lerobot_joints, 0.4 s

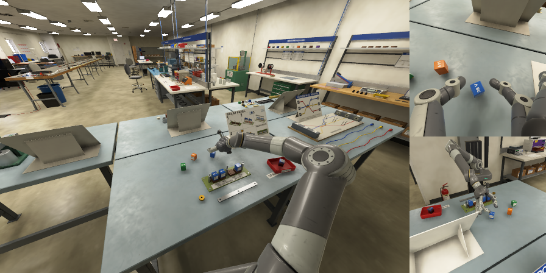R joints 58 53 64 96 -26 21 47, 798 -41 96, 66 41 -63, 53 -84 1, 52, tips 0 -38 175, 30 124 157, 0 37 178, -30 124 157. Torso joints 676. Base. Camera 28 143 696, 83 -13 -54, -15 -99 0
{"j1.pos": 57.9, "j2.pos": 53.0, "j3.pos": 63.6, "j4.pos": 95.6, "j5.pos": -26.2, "j6.pos": 20.9, "j7.pos": 47.1, "grip.pos": 34, "thumb_x.pos": 0.0, "thumb_y.pos": -38.4, "thumb_z.pos": 175.4, "index_x.pos": 30.3, "index_y.pos": 124.4, "index_z.pos": 156.7, "middle_x.pos": 0.0, "middle_y.pos": 36.6, "middle_z.pos": 178.2, "ring_x.pos": -30.3, "ring_y.pos": 124.5, "ring_z.pos": 157.3, "t1.pos": 676.1, "forward.pos": 0.0, "left.pos": 0.0, "turn_left.pos": 0.0}

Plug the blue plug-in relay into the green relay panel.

{"j1.pos": 57.0, "j2.pos": 68.2, "j3.pos": 73.0, "j4.pos": 77.6, "j5.pos": -34.1, "j6.pos": 52.8, "j7.pos": 13.6, "grip.pos": 34, "thumb_x.pos": 0.0, "thumb_y.pos": -38.9, "thumb_z.pos": 175.3, "index_x.pos": 30.3, "index_y.pos": 124.4, "index_z.pos": 156.6, "middle_x.pos": 0.0, "middle_y.pos": 36.8, "middle_z.pos": 178.1, "ring_x.pos": -30.3, "ring_y.pos": 124.1, "ring_z.pos": 157.4, "t1.pos": 676.2, "forward.pos": 0.1, "left.pos": 0.0, "turn_left.pos": 0.0}
